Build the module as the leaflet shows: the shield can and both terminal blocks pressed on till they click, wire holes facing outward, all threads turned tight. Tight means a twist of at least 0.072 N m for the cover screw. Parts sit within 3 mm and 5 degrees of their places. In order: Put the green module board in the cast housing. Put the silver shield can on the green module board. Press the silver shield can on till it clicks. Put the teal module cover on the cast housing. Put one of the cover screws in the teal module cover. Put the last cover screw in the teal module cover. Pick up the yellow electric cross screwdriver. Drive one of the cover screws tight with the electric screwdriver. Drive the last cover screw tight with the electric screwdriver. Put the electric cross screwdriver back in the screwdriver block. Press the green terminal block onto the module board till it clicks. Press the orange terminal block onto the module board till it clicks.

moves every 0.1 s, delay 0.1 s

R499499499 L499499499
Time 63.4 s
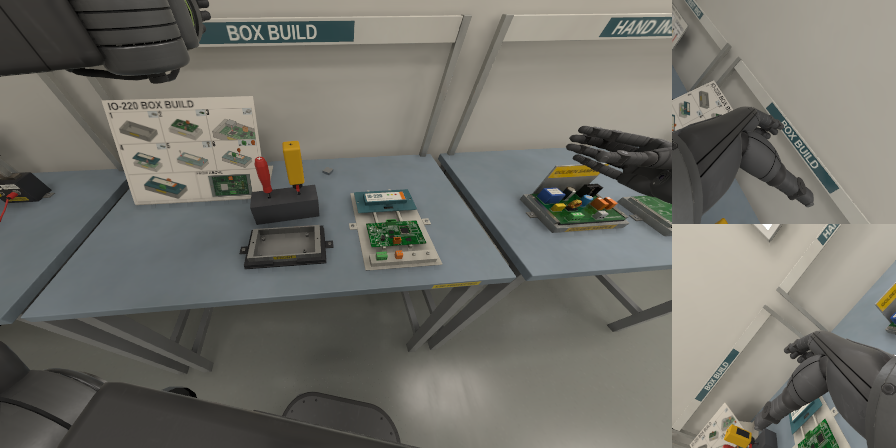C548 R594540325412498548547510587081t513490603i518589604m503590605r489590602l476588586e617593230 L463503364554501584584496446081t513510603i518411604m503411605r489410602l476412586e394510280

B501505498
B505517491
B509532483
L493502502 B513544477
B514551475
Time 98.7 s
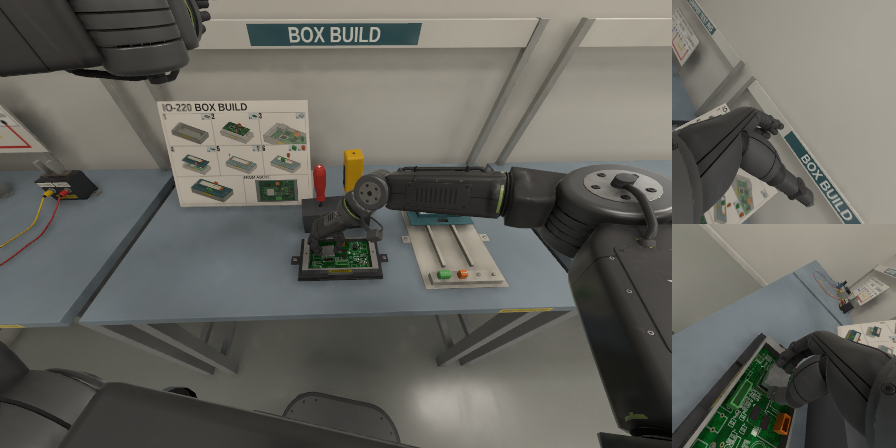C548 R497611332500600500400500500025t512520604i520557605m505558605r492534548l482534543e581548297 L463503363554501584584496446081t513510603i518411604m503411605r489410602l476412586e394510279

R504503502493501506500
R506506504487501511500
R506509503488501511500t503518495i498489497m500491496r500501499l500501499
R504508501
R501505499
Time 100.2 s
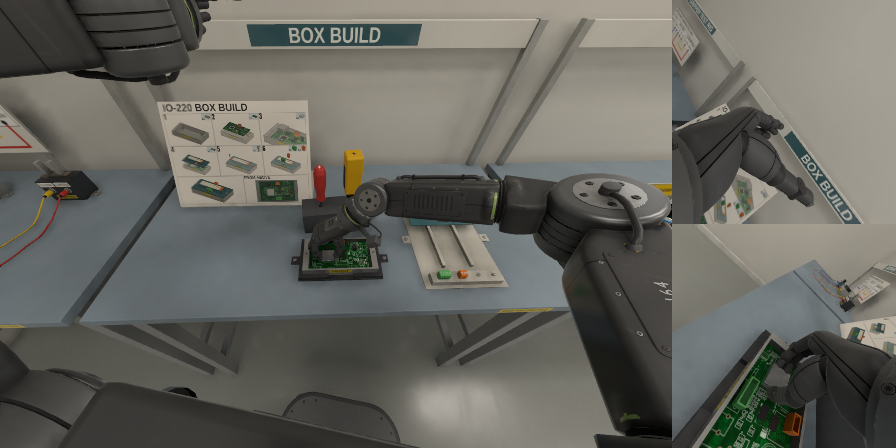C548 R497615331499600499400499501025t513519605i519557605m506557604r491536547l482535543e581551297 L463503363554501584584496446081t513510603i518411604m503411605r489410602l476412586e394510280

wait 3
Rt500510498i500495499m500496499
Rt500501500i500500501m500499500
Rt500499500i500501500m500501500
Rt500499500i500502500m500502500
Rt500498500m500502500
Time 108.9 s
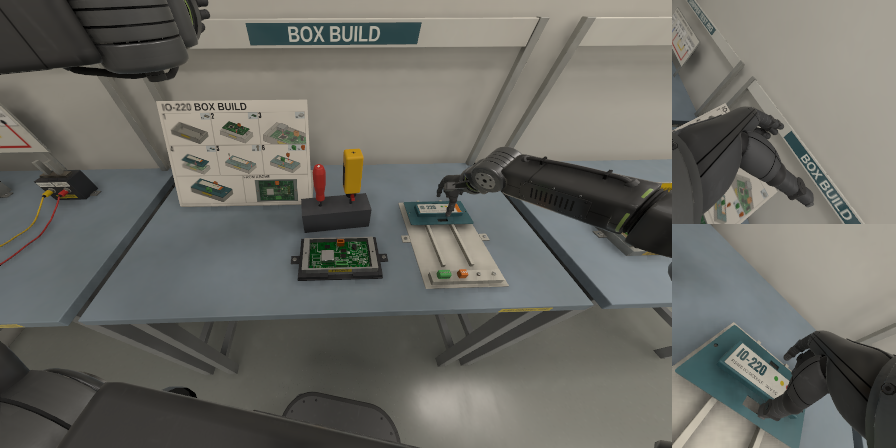C548 R580610370501600500500500600045t513500604i513577605m505536563r492533555l482533550e608548278 L463503363554501584584496446081t513510603i518411604m503411605r489410602l476412586e394510279

R500510499t500508500i500491500m500500499r500500499l500500499
R500505499t500503500i500497500r500501500l501500500
Rt500510500i500491500m500500498r500501499l500500499
R500500499t500498500i500504500m500500501r500500501l500500501
Rm500500501
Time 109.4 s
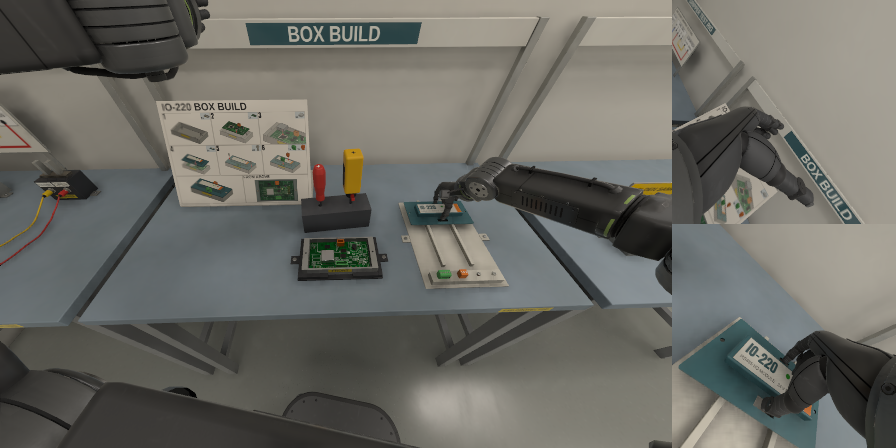C548 R579614370500600500500500600034t513507604i513570605m505536562r492534555l482533550e608550279 L463503363554501584584496446081t513510603i518411604m503411605r489410602l476412586e394510279

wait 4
R499499499
hold
hold
Rt500505500i500495500
hold
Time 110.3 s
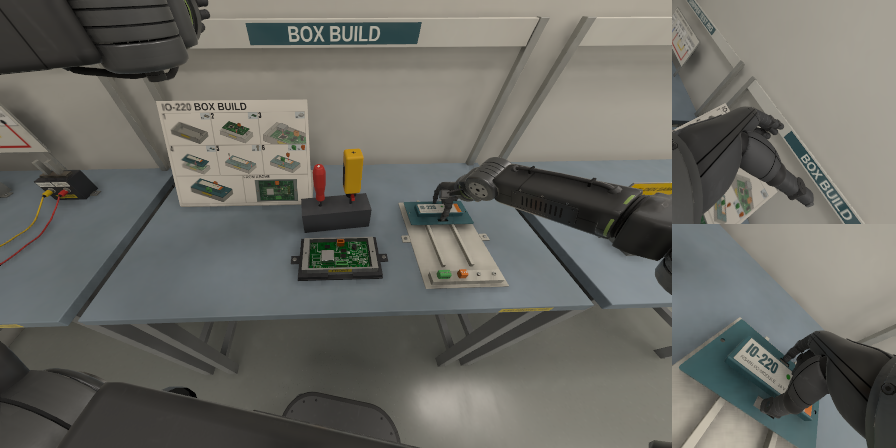C548 R579614370500600500500500600039t513504604i513574605m505536562r492534556l482533551e608550279 L463503363554501584584496446081t513510603i518411604m503411605r489410602l476412586e394510279

Rt500505500i500495500
Rt500504500i500495500
Rt500504500i500495500
Ri500495500
Rt500504500i500495500
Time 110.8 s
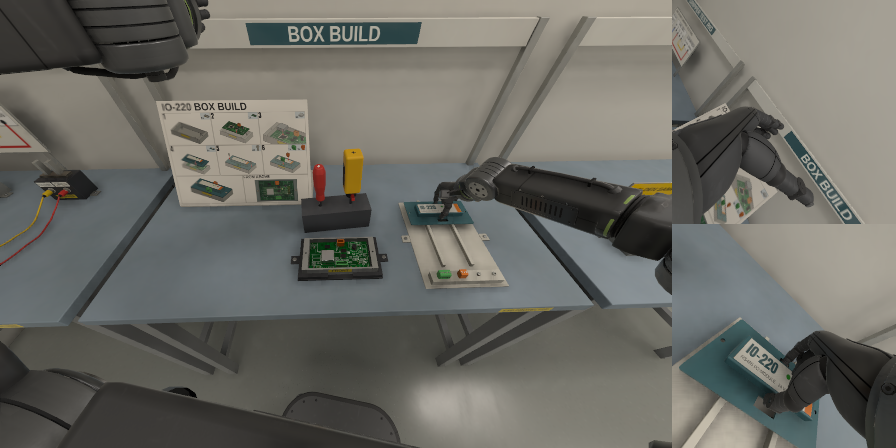C548 R579614370500600500500500600028t513511604i513566605m505536562r492534556l482533551e608550279 L463503363554501584584496446081t513510603i518411604m503411605r489410602l476412586e394510279

Rt500504500i500495500
Rt499500500i500499500
Rt500508499i501492499m500500499r500500499l500500499
Rt501516497i502484496m500500497r500500497l501500498
Rt501521495i502479494
R500498498m500500497l501500498
R500495498t501522495i502479494m500500497r500500498l501500498
R500491499t502522495r500500498
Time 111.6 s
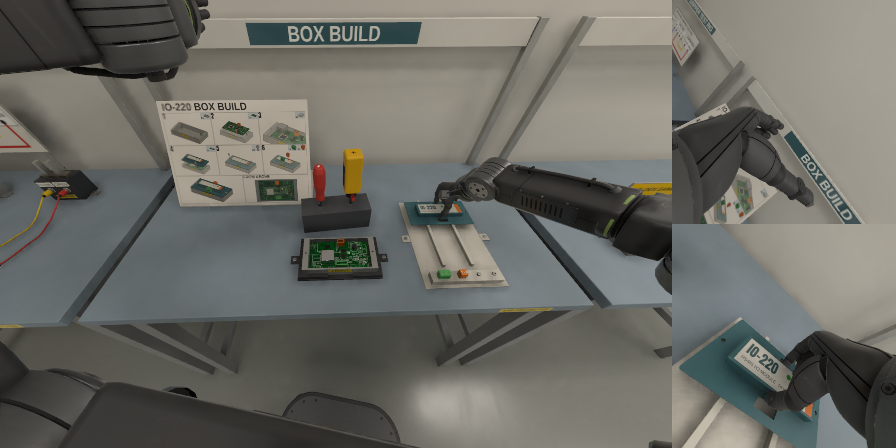C548 R579614370500600500500500600023t513514604i512562605m505536559r492534553l483533548e608550279 L463503363554501584584496446081t513510603i518411604m503411605r489410602l476412586e394510279

R500487499m500500497r500500498l500500498
R497481495
R491471486m500500497r500500498l500500498
R479462475
R464455464e509474486
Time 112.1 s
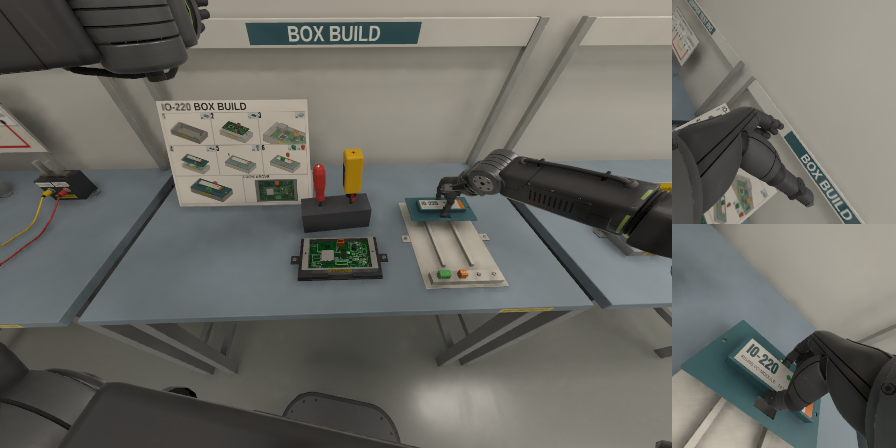C548 R577607367500600500500500600023t513514604i512562605m505536555r492533550l482533545e609547278 L463503363554501584584496446081t513510603i518411604m503411605r489410602l476412586e394510279

R451456455t501522495m500501499r500501498l500501499e505474490
R441460451e499473495
R434468451
R429475452
R425483456m500501499r499501499l500501499
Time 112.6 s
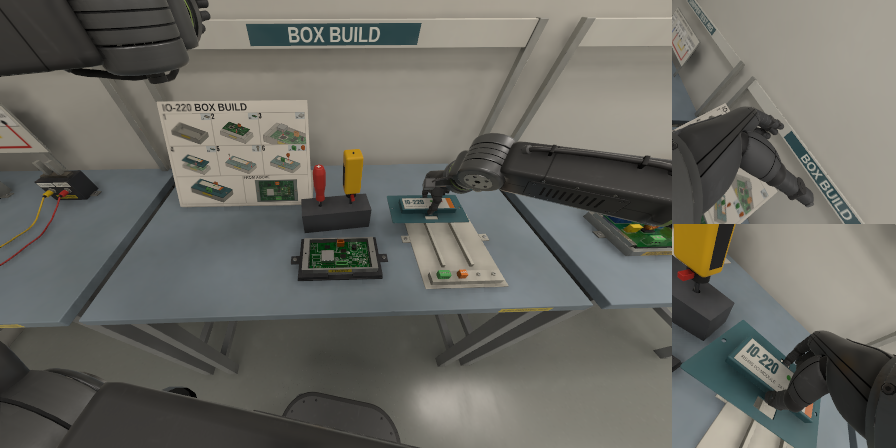C548 R556592351500600501500499600024t513514604i512562605m505537553r492534548l482534544e610537274 L463503363554501584584496446081t513510603i518411604m503411605r489410602l476412586e394510280

R421490460e465485529
R419499466e451480535
R418509472e440479537
R424519479e433481535
R435528486e437491530
